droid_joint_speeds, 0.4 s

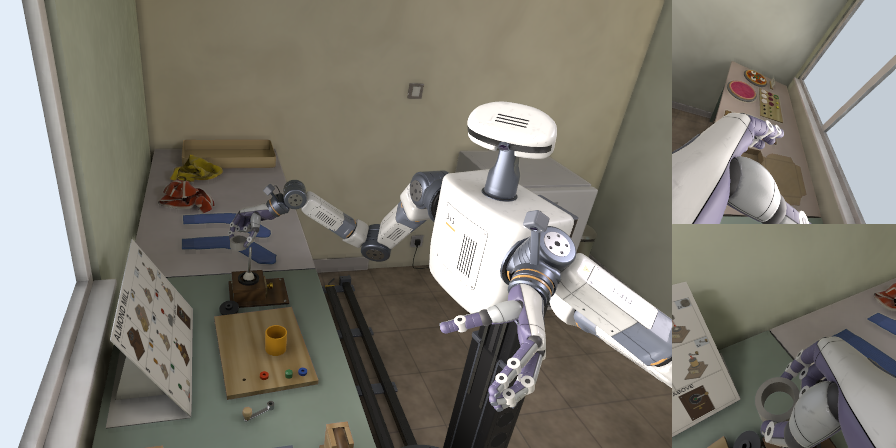R joints 2 34 30 109 30 -73 57, 528 -524 217, 53 32 -79, 51 -86 0, 31, tips 15 14 124, 15 74 125, 6 45 63, -10 43 56, -22 41 51. L joints 23 94 16 136 52 -98 147, 452 436 572, 92 -6 -39, -3 -100 7, 96, tips 15 12 123, 21 -106 124, 4 -106 125, -13 -107 122, -28 -104 102. Torso joints 831. Base. Camera 858 826 1040, -38 -79 -48, -92 40 8

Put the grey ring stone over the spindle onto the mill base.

[-0.31, -0.21, 0.18, -0.02, 0.01, 0.31, -0.17, 0.84, 0.000, 0.000, 0.000, 0.000, 0.000, 0.000, 0.000, 0.000, 0.000, 0.000, 0.000, 0.000, 0.000, 0.000, 0.000, -0.01, 0.02, 0.00, 0.00, 0.00, 0.01, 0.01, 0.00, 0.000, 0.000, 0.000, 0.000, 0.000, 0.000, 0.000, 0.000, 0.000, 0.000, 0.000, 0.000, 0.000, 0.000, 0.000, 0.000, 0.000, 0.000, 0.000]
